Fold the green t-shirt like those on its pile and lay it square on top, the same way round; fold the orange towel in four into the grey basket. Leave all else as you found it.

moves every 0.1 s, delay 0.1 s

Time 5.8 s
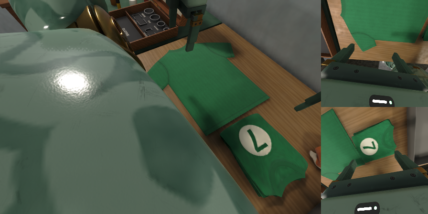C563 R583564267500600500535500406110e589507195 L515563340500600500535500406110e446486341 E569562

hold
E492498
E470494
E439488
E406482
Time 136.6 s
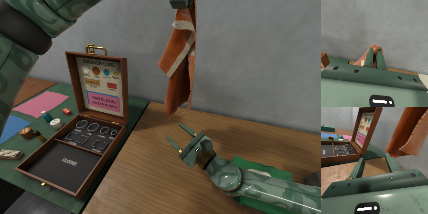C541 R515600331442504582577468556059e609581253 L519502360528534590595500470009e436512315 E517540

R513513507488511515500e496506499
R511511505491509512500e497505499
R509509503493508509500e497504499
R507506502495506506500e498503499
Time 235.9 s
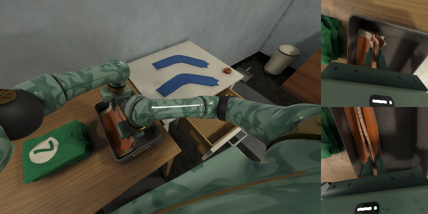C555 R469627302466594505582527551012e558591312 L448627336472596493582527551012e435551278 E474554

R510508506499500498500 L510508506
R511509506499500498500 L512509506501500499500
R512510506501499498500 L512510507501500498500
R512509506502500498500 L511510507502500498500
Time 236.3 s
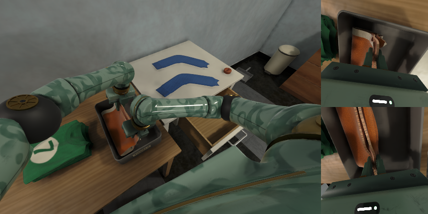C555 R474631305468595505582525551012e562591312 L453631339474596494582525551012e443555278 E474554

R511509506501500498500 L510509506502500498500
R509507505501500497500 L510507506502500498500
R507506504 L510505505502501498500e515511497
R505504503501500498500 L506504502501500498500e507512496
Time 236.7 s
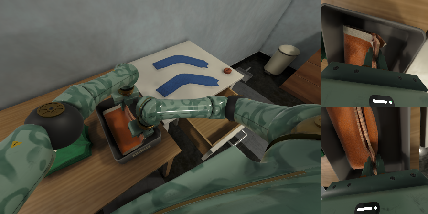C555 R478635308472596506583521552012e565591311 L457635342478597496583521552012e452560277 E474554

R503502502 L500503500e503508497
hold
R500499499501500500500
R500499499
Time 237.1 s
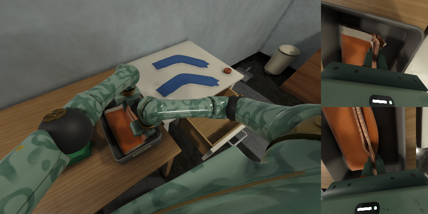C555 R479636309473596507583520552012e566591311 L458636342479598497583520552012e453562276 E474554

hold
R500500500
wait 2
L500500501501500499500
hold
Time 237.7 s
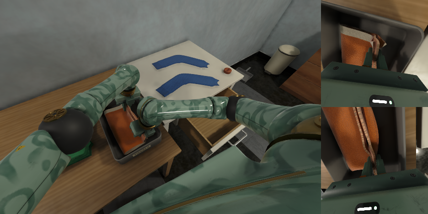C555 R479636308472596508583520552012e566591311 L458636342479598497583520552012e452562276 E474554

L500500500
hold
hold
hold
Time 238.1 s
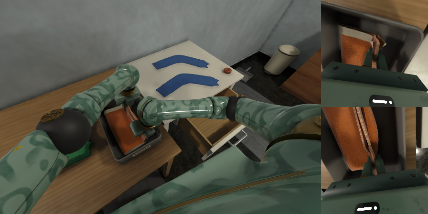C555 R479636308472596508583520552012e566591311 L458636342479598497583519552012e452562276 E474554

R501500500500500499510 L501500501500500500510
R502499501501500498514 L502500501501500499514
R504499501502500497500 L504500502502500498500
R504499502503500496508 L503500504502500497508
